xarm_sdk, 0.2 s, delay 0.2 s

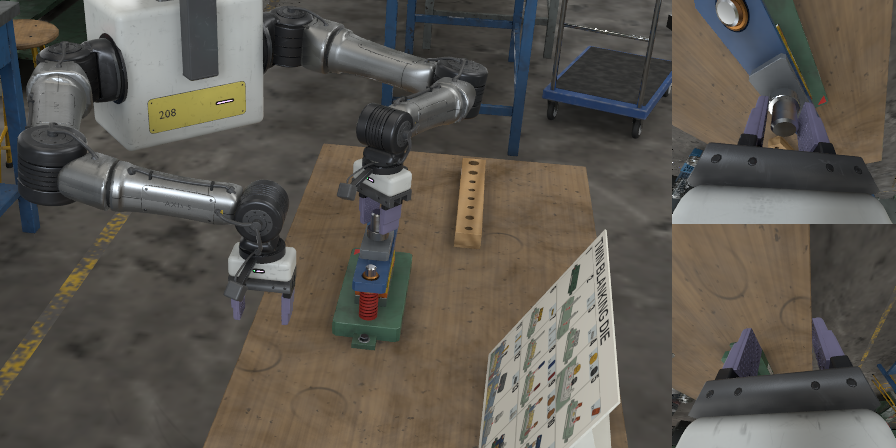R 614 -154 129, 0 0 -100, -66 -75 0, 64. L 519 132 163, -1 0 -100, -99 -15 1, 37. Base. Camera 1745 -788 1003, -72 49 -49, 55 84 3
right.set_servo_cartesian([614.4, -154.4, 129.1, -179.9, 0.0, -41.7])
right.set_gripper_position(578)
left.set_servo_cartesian([519.1, 131.9, 162.9, 179.6, 0.0, -81.6])
left.set_gripper_position(338)
base.move(0.0, 0.0, 0.0)

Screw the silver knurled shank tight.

right.set_servo_cartesian([614.5, -154.7, 129.2, -179.9, -0.1, -41.7])
left.set_servo_cartesian([518.9, 131.2, 162.8, 179.7, 0.0, -81.5])
left.set_gripper_position(3)
